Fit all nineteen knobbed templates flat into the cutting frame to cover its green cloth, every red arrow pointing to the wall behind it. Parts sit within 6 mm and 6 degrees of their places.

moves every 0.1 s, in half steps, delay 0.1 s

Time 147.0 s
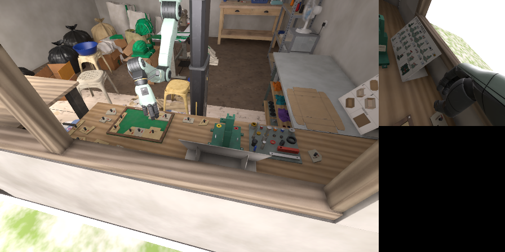C544 R448650430500600500536500407025t520534649i531578650m508578650r487548579e451641525

B482500500
B476500500
B470500500
B465500500
B460500500
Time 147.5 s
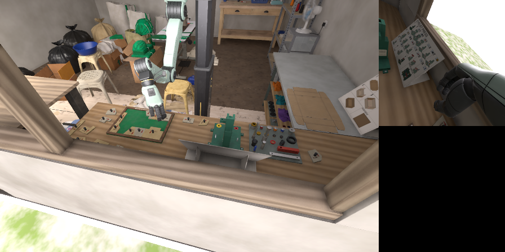C544 R458650427500600500536500407025t520534649i531578650m508578650r487548579e462641522

B456500500
B452500500
B447500500
B444500500
B441500500
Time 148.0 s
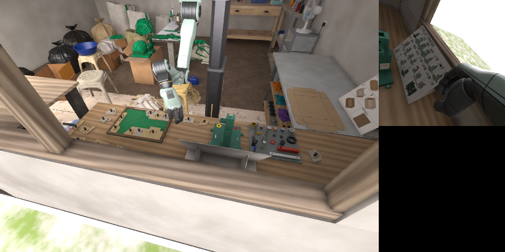C544 R483650421500600500536500407025t520534649i531578650m508578650r487548579e487641516

B439500500
B438500500
B437500500
B436500499
B436500499
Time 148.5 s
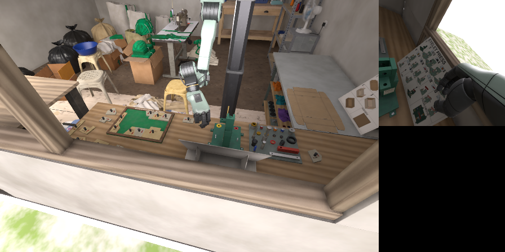C544 R516650413500600500536500407025t520534649i531578650m508578650r487548579e520641508

B437500500
B438500500
B441500500
B444500500
B447500500
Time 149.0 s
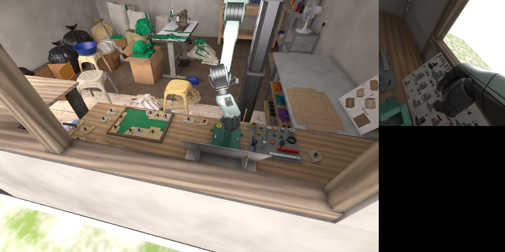C544 R550650405500600500536500407025t520534649i531578650m508578650r487548579e553641500

B450500500
B453500500
B458500500
B463500500
B469500500
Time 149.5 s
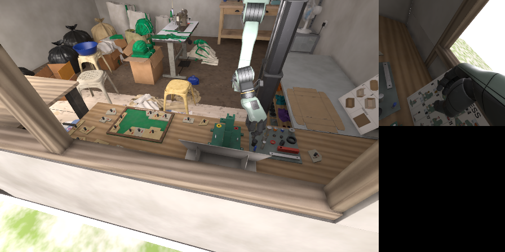C544 R576650398500600500536500407025t520534649i531578650m508578650r487548579e580641494

B475500500
B480500500
B486500500
B492500500
hold
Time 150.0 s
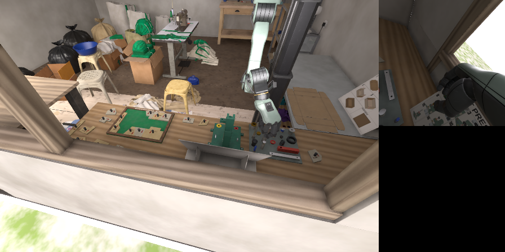C544 R589650395500600500536500407025t520534649i531578650m508578650r487548579e592641491

hold
hold
hold
hold
hold
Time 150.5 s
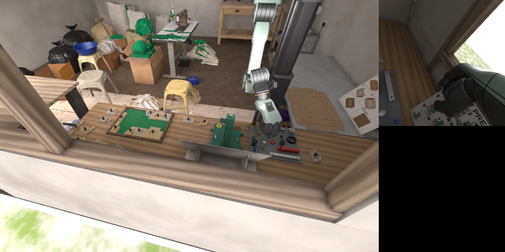C544 R589650395500600500536500407025t520534649i531578650m508578650r487548579e593641490

hold
hold
R518508503500494500500
R540520505500486500500
R562532506500478500500
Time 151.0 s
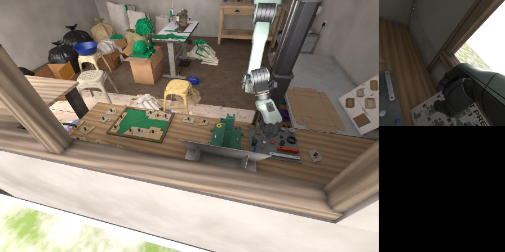C544 R591651396500600500537500407025t520534649i531578650m508578650r487548579e594641491

R578542508500470500500
R592548509500464500500
R600552511500462500500
R604554511500462498500
R604554511500462498500
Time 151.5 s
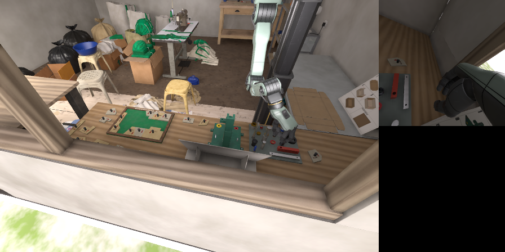C544 R613663398499600500563501422025t520534649i531578650m508578650r487548579e602645494

R604554511498460500500
R603556513498460500500
R604556511500460498500
R602554511500462498500
R604552509498462498500
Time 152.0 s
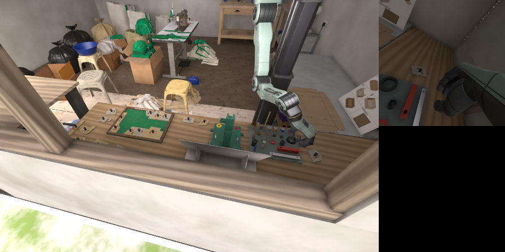C544 R642679401499600500587501451025t520534649i531578650m508578650r487548579e611645493

R604552511498462498500
R602552511500462498500
R598552510500464500500
R588544508498468500500
R574536506498474498500
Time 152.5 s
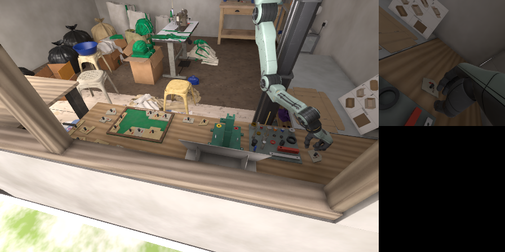C544 R671694404499600501599501486025t520534649i531578650m508578650r487548579e623639487

R554526504498480498500
R534516502498486498500
R518508501
hold
hold
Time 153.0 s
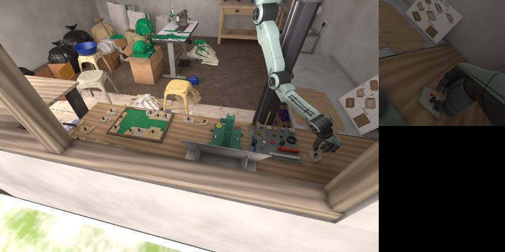C544 R684701405500600500600500503025t520534649i531578650m508578650r487548579e630632481

R498498500500500500500
R498502500t500501500i500499500m500498500
R500516500t500502500m500499500
R500530500t500506499i499497499m500497499r500501498
R500540502t500499500i499500500m500499500r500500501
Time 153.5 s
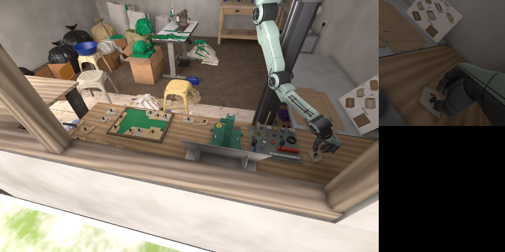C544 R684702405500600500600500503023t520535649i531577650m508577650r487548579e630632481

R500542500t500502500i500499500m500498500r500501500
R500536500t500499501i500501501m500500501r500500501
R500524500t500501500m500499500
R500510500t500499500i500499500m500501500
R500502502
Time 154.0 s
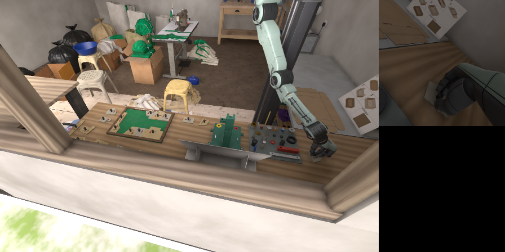C544 R684712405500600500600500503020t520537649i530577650m508575650r487549579e631629478

Rt500501500i500498500m500498500
Rt500505500i500495500m500495500
Ri500495500m500495500
Rt500504500i500494500m500495500
Rt500505500i500494500m500495500
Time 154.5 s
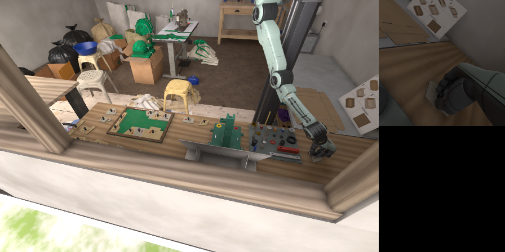C544 R684712406500600500600500503013t520540649i531572650m508572650r487549579e631629478

Ri500499500m500498500
Rt500500499i500498499
Rt500504498i499497498m500497498r500500499
Rt500506498i499495499m499496498r500500496
Ri499497499
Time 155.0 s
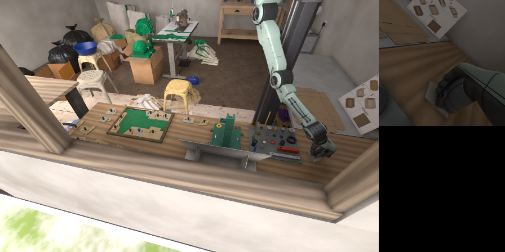C544 R684712406500600500600500503008t520542648i531568650m508569650r487549579e631629478

Rr500500496
Rm500498499r500500497
Rr500500497
R500496500r500501497
R500478500
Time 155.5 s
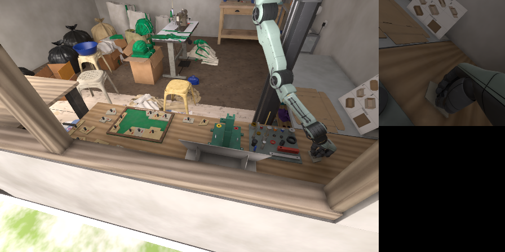C544 R684712406500600500600500503006t519543648i530568650m508568650r487549573e631629478

R500458500r500501498
R496442499500502500500
R488436500500508500500r500501498
R470440496500518500500
R454448495502526500500
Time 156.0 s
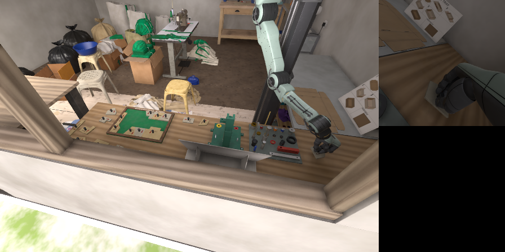C544 R683700405500600499600500500006t519543648i530568650m508568649r487550570e629634483

R442450495502532500500
R428448493502540500500
R418446491502548500500
R406440491500554500500
R398434489500558500500
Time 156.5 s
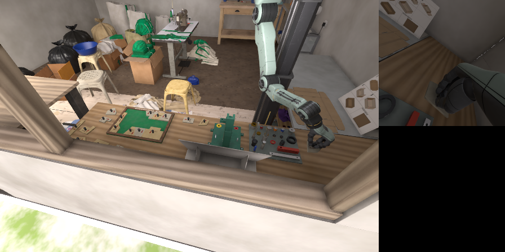C544 R666685403500600500594500466006t519543648i530568650m508568649r487551569e620644492

R394432488502562502500
R394432488502562502500
R394432488502562500500
R394432488502564500500
R392430488502564502500
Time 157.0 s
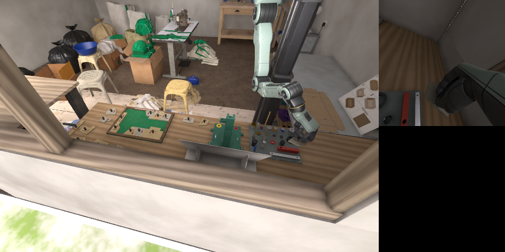C544 R637666401501600500560499420006t519543648i530568650m508568649r487551569e612648498

R393430486500562502500
R393430486500562502500
R394432488502562502500
R401434488502560502500
R406438489502556502500
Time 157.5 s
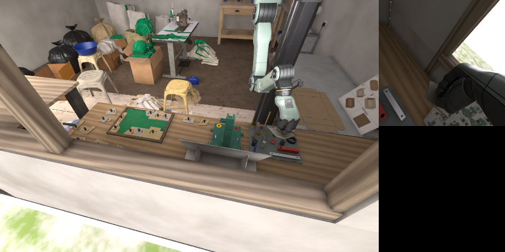C544 R607647398501600500504500400006t519543648i530568650m508568649r487551569e606645494

R425448490502544502500
R443462491502532502500
R468478496500520502500
hold
R498498500
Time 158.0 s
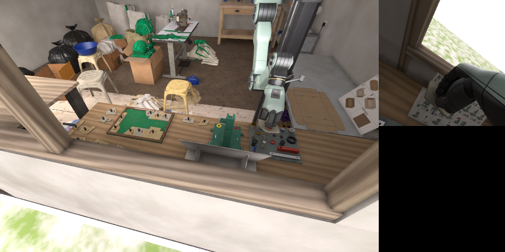C544 R589635395501600500468500405006t519543648i530568650m508568649r487551569e602639486

R500500500502500502500
hold
hold
hold
B502500500
